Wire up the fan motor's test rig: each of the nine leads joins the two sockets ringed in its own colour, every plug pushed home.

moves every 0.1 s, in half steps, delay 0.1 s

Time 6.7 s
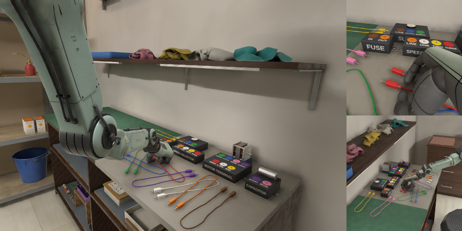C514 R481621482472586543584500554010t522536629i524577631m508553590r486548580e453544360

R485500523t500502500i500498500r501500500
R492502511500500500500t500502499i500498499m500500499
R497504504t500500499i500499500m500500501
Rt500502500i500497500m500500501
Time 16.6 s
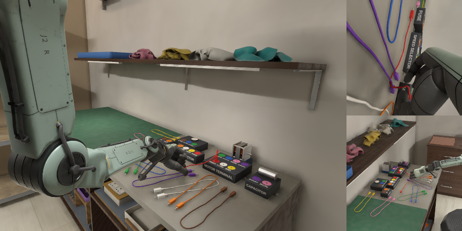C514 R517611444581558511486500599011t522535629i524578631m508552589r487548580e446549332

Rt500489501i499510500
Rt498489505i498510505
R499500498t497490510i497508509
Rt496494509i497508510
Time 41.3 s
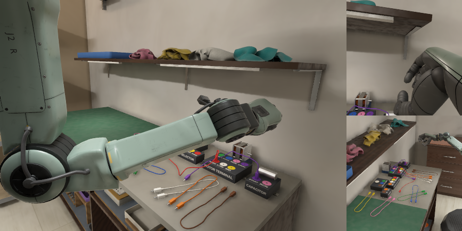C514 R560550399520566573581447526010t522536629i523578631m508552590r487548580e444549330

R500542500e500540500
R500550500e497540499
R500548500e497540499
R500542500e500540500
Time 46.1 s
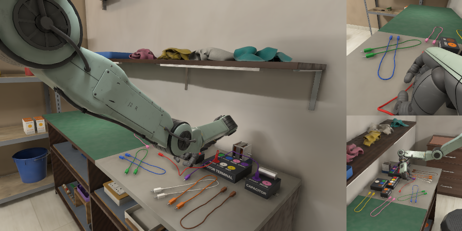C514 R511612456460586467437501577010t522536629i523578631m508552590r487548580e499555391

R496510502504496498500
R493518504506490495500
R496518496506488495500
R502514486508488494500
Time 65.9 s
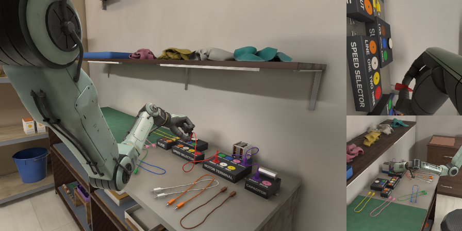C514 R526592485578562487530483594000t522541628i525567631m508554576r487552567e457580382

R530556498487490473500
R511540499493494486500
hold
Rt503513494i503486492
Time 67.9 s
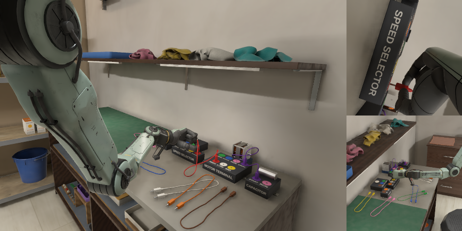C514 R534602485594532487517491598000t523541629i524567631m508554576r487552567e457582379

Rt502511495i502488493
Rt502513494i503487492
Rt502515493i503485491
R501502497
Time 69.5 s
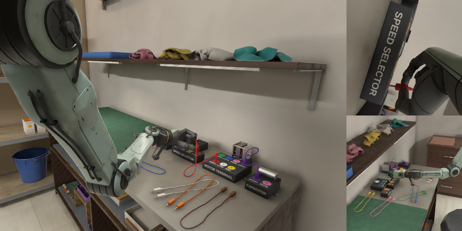C514 R534602485594532487517491598000t523542628i527567632m508554576r487552567e457582379

hold
hold
hold
hold
R500494500
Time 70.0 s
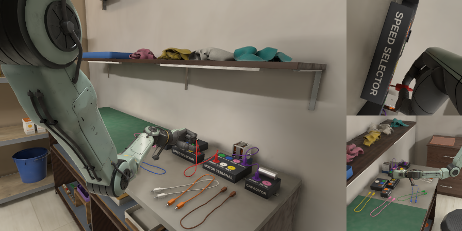C514 R534603485594532487517491598000t522542629i524567632m508554576r487552567e457582379

R502486499501500502500
R504486498512498510500t503513494i503486492
R504492494521498516500t502509496i502490494
R504496491526500521500t502507497i502492495
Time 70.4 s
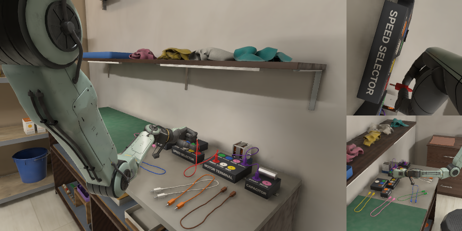C514 R534601485593536488517488598000t524541629i524567632m508554576r487552567e457583378

R504496491526500521500
R504498491526500521500t501507497
R504498491526500521500
R504498491526500521500
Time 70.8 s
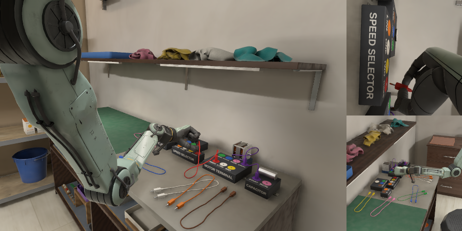C514 R534601483586552497520472594000t524541629i525567631m508554576r487552567e458585373

R504498491525498519500
R503498496515498513500
R502500499504500504500
hold
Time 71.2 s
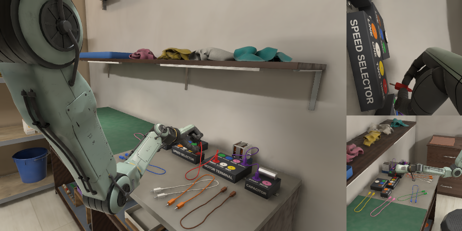C514 R535601482578562508524459588000t524541629i525567631m508554576r487552567e458587368

hold
R499500503488500495500
R498498505478500491500
R497498508472498489500
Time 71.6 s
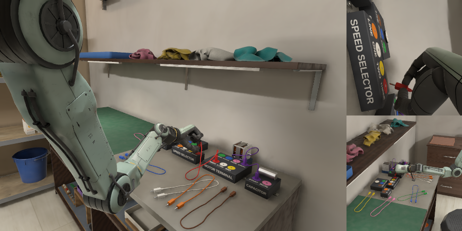C514 R535601482579561505523462590000t524541629i525567631m508554576r487552567e458587369

R496500511468498489500
R496502511465498488500
R496500511465498488500
R497504508469498491500i501492496
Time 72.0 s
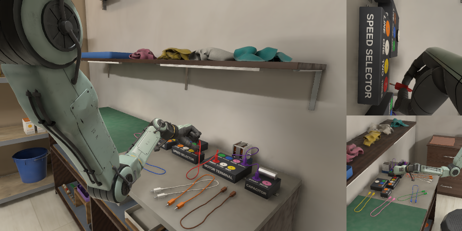C514 R535601484584554493520483596000t524541629i525567631m508554576r487552567e459583376

R497504508476500492500
R498504505487500496500
R498504501
R499506498
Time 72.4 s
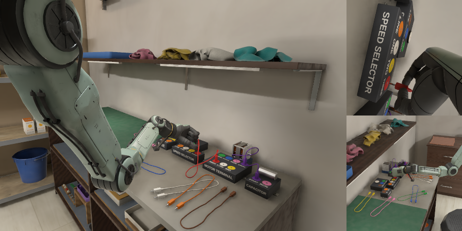C514 R534601485587547484518499598000t524541629i525567631m508554576r487552567e459580382

R502508499
R502510499
R500508500
R500506500
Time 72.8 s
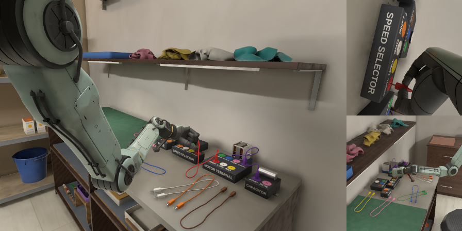C514 R534603485587547484518499598000t524541629i525567631m508554576r487552567e459581381

hold
R500502500t501509496i502491495
Rt501510495i502489494
Rt501514494i502486492m500500501
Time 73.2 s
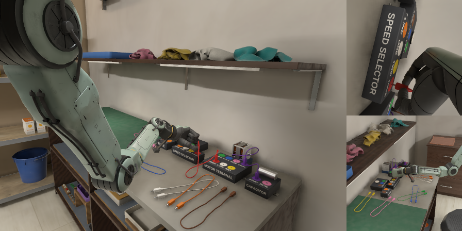C514 R534603485587547484518499598000t524541629i525567631m508554576r487552567e459580381

R501508497t503521489i504480486r500499501
R502516495t504526484i505475481
R502520495t504526484i505474481
R502520495t504527484m500500499r500500499
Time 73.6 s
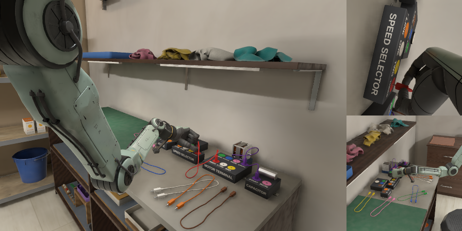C514 R534605485587547484518499598000t523542629i525567631m508554576r487551568e459581381

R503526492
R503530492
R503530492
R504530489t504526483
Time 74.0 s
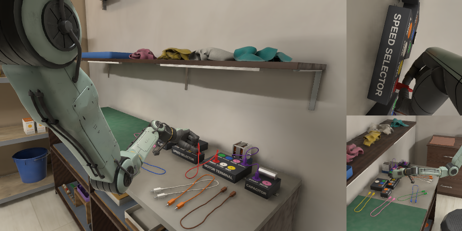C514 R534606485587547485518498598000t522542629i524568632m508554576r487551567e459581381

R504532489
hold
hold
hold
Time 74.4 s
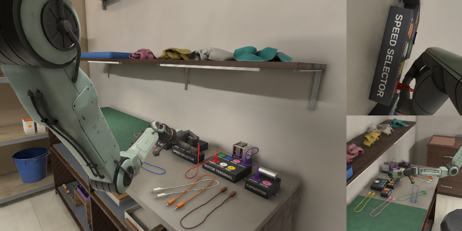C514 R534607485587547485518498598000t521543628i524568632m508554576r487551567e459581380

R502514495t503514493i503485491
R500502500t501500500i500499500
R500500500t500499500i500501500
R499496498i500499500
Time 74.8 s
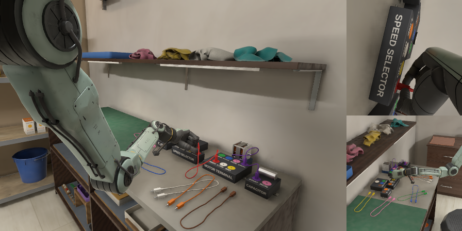C514 R534607485587547484519499598000t521543628i524568632m508554576r487551567e459581381

R496472491i500499500
R495440485t500499500i500499500
R516416470504506498500t500496500i500503499
R543408452507512496500t500493500i499508498m500499505r500498505
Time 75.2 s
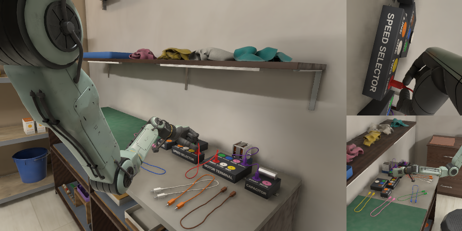C514 R533600483587547484518499598001t521542628i524570633m508554576r487551567e458582380

R563410446508516494500t501493500i499509497m500499507r500497507
R571418445510518493500t501496500i499505498m500500507r500498509
R575422445513522494500t501500500m500500507r500499507
R577426444513522494500i500499500m500500507r500500505
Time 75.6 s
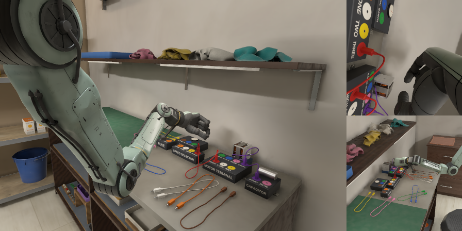C514 R546581472586545478528492596012t521535628i523578630m508553582r487548574e462582378

R579428443510520493500r500500503
R579434443508520494500
R568444453506516495500m500500501r500500501
R551458463504510496500
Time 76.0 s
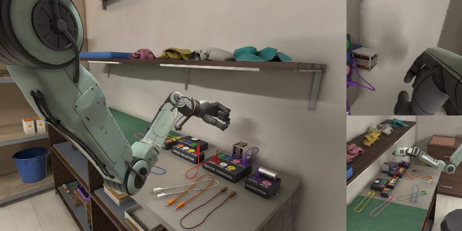C514 R563565458584544469542483589010t522536628i523577630m508553589r487548579e469579379

R526478480
R506492495
hold
hold
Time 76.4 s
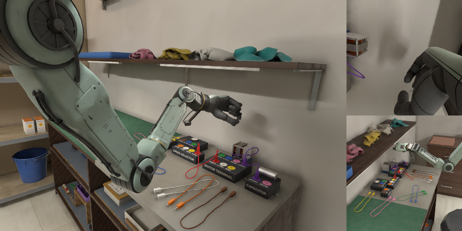C514 R570559453583543466546480587010t522536628i523577630m508552589r487548579e473578380

hold
hold
B500500501
B500500505
B500500511
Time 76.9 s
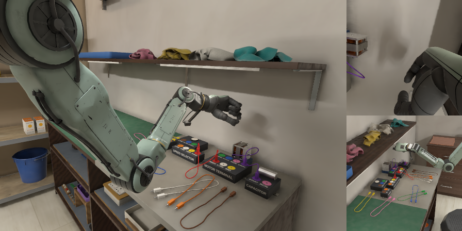C514 R570559453583543466546480587010t522536628i523577630m508552589r487548579e473578380

B500500518
B500500524
R498500501 B500500529
B500500533
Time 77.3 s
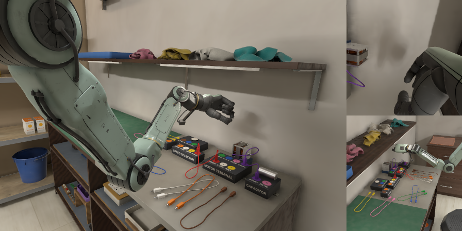C514 R562559460585543470541480589010t522536628i523577630m508552589r487548579e469578381

R498500501 B500500538
B500500543
R498498501 B500500548
B500500552
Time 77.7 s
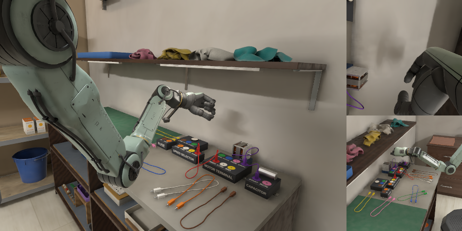C514 R544559474588543480531480593010t522536628i523577630m508552589r487548579e461578385

R498500501 B500500555
B500500558
B500500562
B500500564
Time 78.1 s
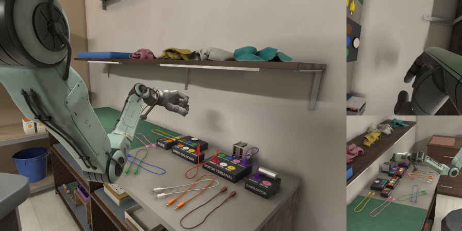C514 R515559490590543495515480597010t522536628i523577630m508552589r487548579e448578388

B500500566
B500500567
B500500568
B500500568
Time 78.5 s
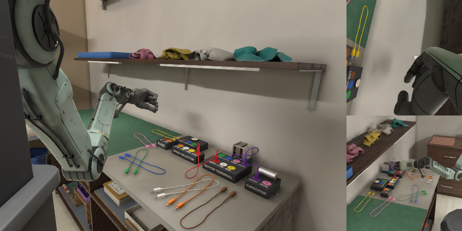C514 R477559502589543514495480598010t522536628i523577630m508552589r487548579e433578389

B500500568
B500500567
B500500567
B500500565
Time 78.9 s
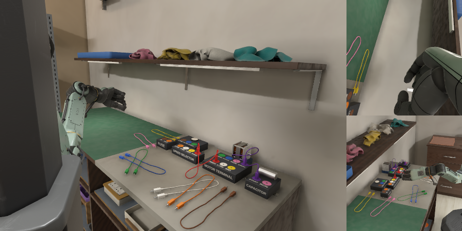C514 R437559506584543532474480595010t522536628i523577630m508552589r487548579e417578386

B500500563
B500500561
B500500558
B500500554
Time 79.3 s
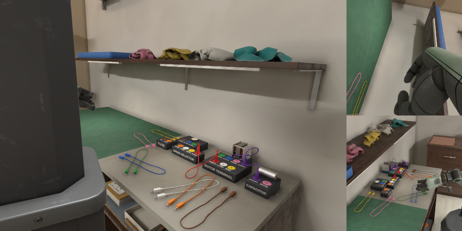C514 R399559503576543548456480588010t522536628i523577630m508552589r487548579e403578381

B500500550
B500500546
B500500542
B500500537
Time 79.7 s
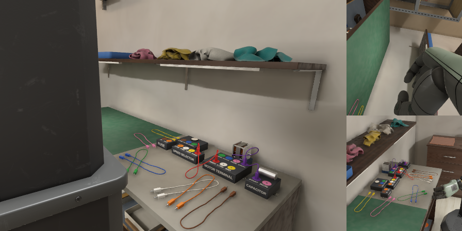C514 R369559494568543559443480580010t522536628i523577630m508552589r487548579e392578375

B500500532
R503500501 B500500527
B500500521
B500500515
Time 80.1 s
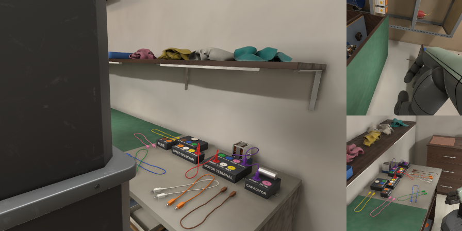C514 R351559486561543566435480573010t522536628i523577630m508552589r487548579e386578370

R503500501 B500500510
hold
R501500502 B503500501
B510500499
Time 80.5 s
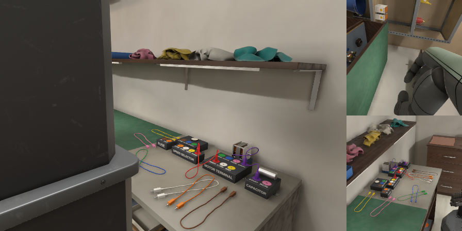C514 R345559484559543568433480571010t522536628i523577630m508552589r487548579e385578368

B518500499
B525500500
B532500500
R498500501 B538500500
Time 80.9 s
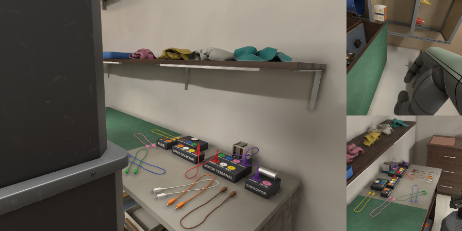C514 R341559489559543568433480571010t522536628i523577630m508552589r487548579e380578373

B544500500
B549500500
B553500500
B556500500
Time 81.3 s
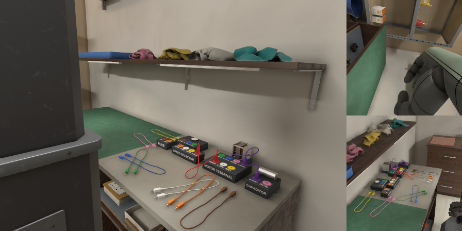C514 R327559502559543568433480571010t522536628i523577630m508552589r487548579e366578387

B559500500
B561500500
B562500500
B562500500
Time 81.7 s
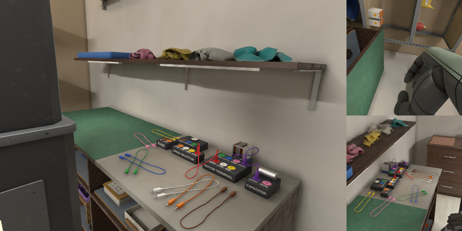C514 R309559521559543568433480571010t522536628i523577630m508552589r487548579e347578405

B561500500
B559500500
B555500500
B552500500
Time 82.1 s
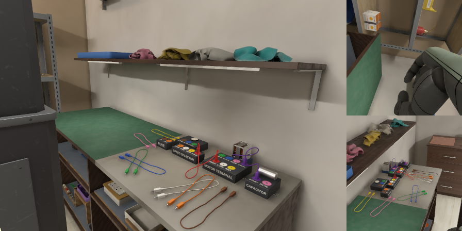C514 R289559540559543568433480571010t522536628i523577630m508552589r487548579e328578425

B547500500
B542500500
B536500500
B530500500
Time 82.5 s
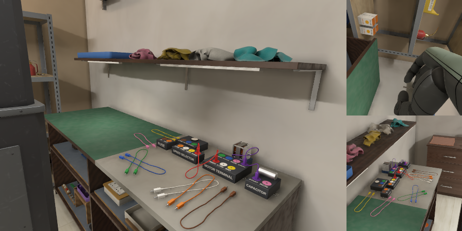C514 R274559555559543568433480571010t522536628i523577630m508552589r487548579e313578440

B523500500
B516500500
B508500500
B502500499
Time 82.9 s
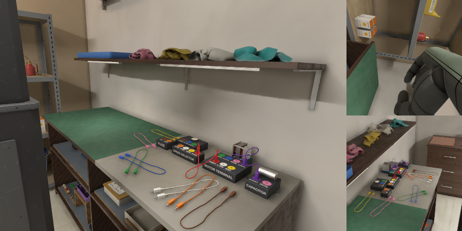C514 R266559563559543568433480571010t522536628i523577630m508552589r487548579e305578447

B500500495
B500500491
B500500486
B500500482
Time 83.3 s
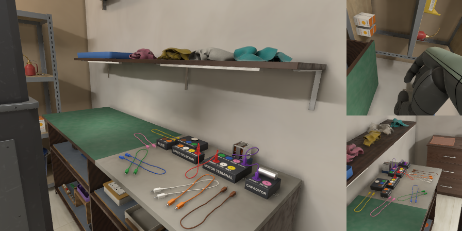C514 R268559564560543567434480572010t522536628i523577630m508552589r487548579e306578448

B500500477
R503498501 B500500473
R503500501 B500500468
B500500464
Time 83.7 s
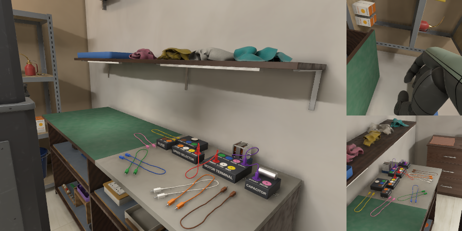C514 R280559570564543563439480576010t522536628i523577630m508552589r487548579e310578452

B500500461
B500500457
R502498499 B500500453
B500500450
